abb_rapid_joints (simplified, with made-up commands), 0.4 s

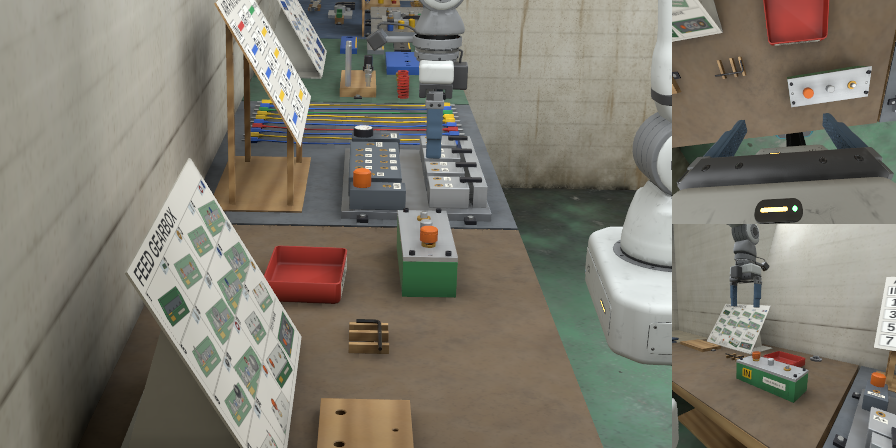R joints -8 -1 121 0 60 8, 430 52 257, 0 0 -100, 0 -100 0, 110. Torso joints 525. Base. Camera 451 1652 672, 7 -94 -33, -100 -8 1
MoveAbsJ [-8.2,-0.8,121.0,0.0,59.8,8.2], v10, fine, tool0;
g_MoveTo 110.0;
Set_torso [524.6];
Set_base [0.0,0.0,0.0];

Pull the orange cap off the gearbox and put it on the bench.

MoveAbsJ [-8.4,-0.7,121.0,0.0,59.8,8.4], v20, fine, tool0;
Set_base [4.7,1.8,-1.3];
